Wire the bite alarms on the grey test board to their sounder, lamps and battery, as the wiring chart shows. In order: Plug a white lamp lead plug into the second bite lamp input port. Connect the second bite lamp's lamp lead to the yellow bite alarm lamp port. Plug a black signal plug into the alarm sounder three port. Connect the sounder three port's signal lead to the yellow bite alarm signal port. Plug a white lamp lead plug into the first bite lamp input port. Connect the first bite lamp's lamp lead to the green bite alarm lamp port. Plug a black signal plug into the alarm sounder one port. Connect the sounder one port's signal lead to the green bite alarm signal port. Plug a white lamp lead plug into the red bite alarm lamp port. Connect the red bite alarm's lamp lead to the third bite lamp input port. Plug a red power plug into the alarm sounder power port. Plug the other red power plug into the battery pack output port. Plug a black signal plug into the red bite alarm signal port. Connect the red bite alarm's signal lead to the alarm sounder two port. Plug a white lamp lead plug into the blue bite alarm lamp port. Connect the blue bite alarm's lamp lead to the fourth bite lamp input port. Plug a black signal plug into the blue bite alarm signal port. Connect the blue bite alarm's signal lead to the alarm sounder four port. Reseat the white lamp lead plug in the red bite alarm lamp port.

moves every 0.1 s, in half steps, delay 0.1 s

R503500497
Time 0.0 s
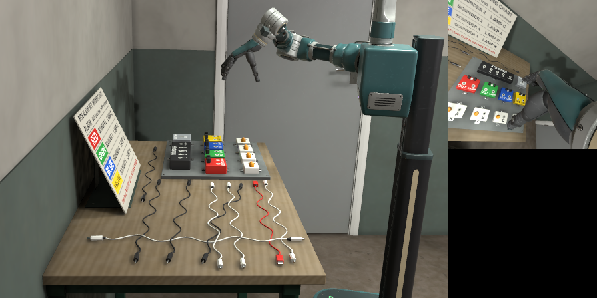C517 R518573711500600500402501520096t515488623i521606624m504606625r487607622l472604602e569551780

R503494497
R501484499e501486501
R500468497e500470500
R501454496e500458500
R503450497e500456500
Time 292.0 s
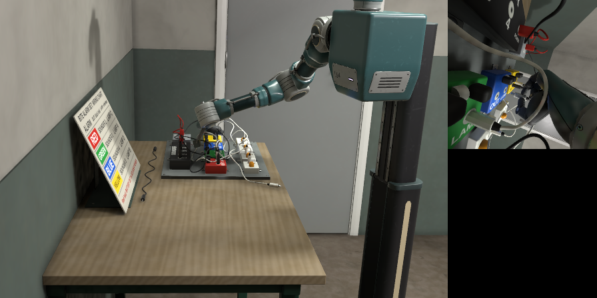C517 R500628733561549562428500570001t518535606i518557608m507545565r490542558l478541553e564576706

R501498499
hold
R500502497501500501500
R499508496501500504500
R500510497501500504500
R501510499
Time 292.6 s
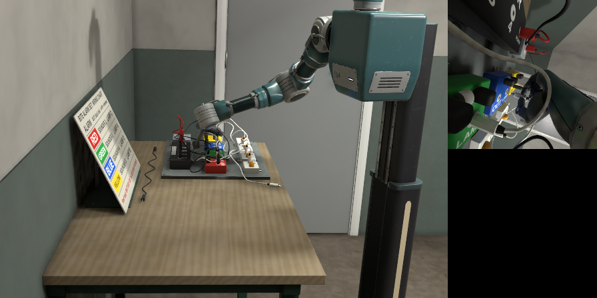C517 R499629732560550563428498570001t518535606i518557608m507545566r490542559l479540554e564577705

R501510499
R501508499
R501506499
R503504497
R503504497
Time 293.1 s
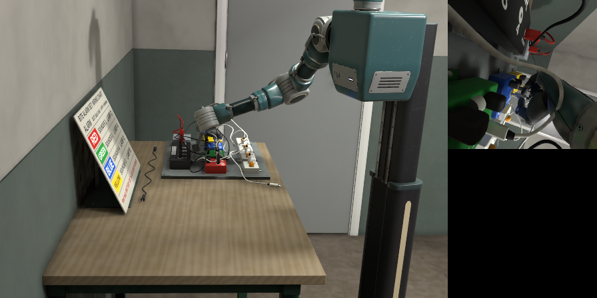C517 R499632732560550563429498570001t518535606i518557608m507545566r490542559l479540554e563578704

R501506496
Rt501503499
R501502499t501504499i501496498r500500499
Rm500500499l500501499
Rt501505498i501495497m500500498r500501498l500501498
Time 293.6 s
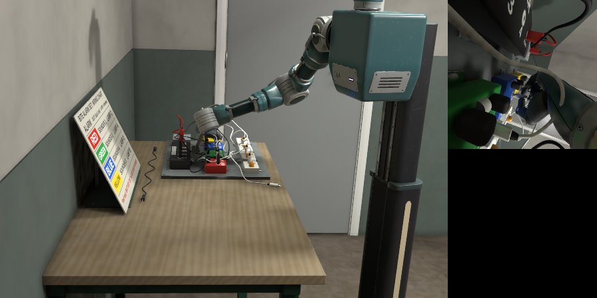C517 R499632732560550563428498570001t517535606i519557608m507545566r490542559l479540554e563579704

Ri501494497r500501498
R504502499t502512494i502489493
R504506499t503520488i504482487
R504510499t504524484i505478483
R503514497m500500499
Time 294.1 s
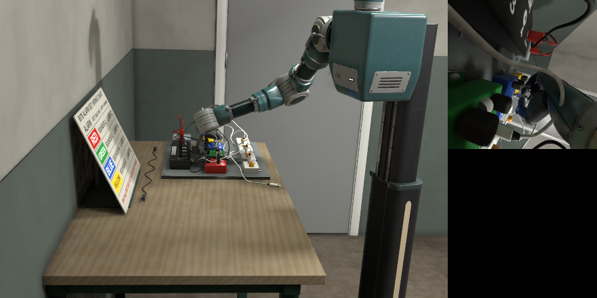C517 R499633732560550563429498570000t517535606i518557608m507545564r490543557l479541552e563579703

R504516496t504524484r499500499l500501499
R504518496
R504520496t505523485i506477482r500501499
R506522494
R504516496
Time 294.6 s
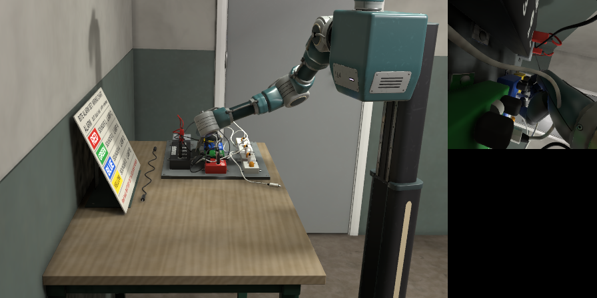C517 R499635732560550563429497570000t516536606i518557608m507545563r490543556l478542551e563580702

hold
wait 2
R504512496
R503508497
R503506497
R501502499t504518489i504481487
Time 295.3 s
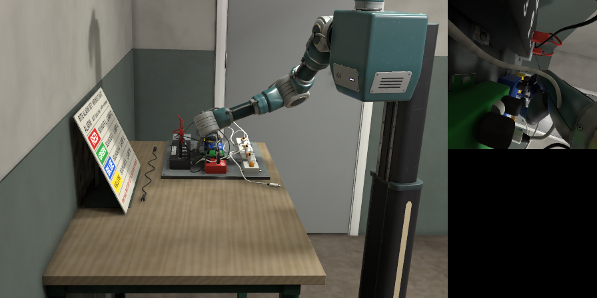C517 R499635732560550563429497570000t516536605i518557609m507545563r490543556l478542551e563581702

R501502499500500500500t501506497i501493497
Rt500499500i500501500
hold
Rt500498500i500502500
Rt500497500i499503500
